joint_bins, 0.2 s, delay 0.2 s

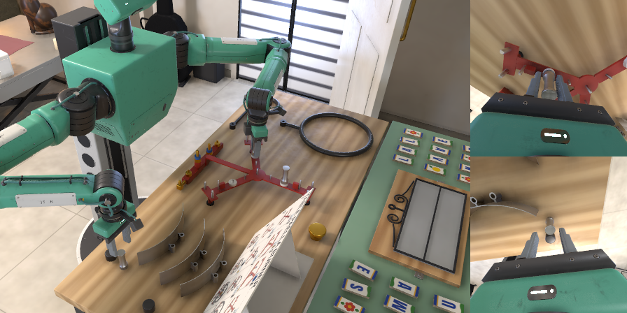R joints 75 96 -80 134 88 -86 39, 355 -438 88, 0 0 -100, 0 -100 0, 44. L joints 84 42 -89 121 -95 90 -61, 476 146 76, 0 0 -100, 65 -76 0, 32. Torso joints 560. Base. Camera 968 -973 1006, -36 70 -62, 88 48 3

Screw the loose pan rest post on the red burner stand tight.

128 128 128 128 128 128 128 102 127 128 129 128 128 129 212 73 128 128 128 128
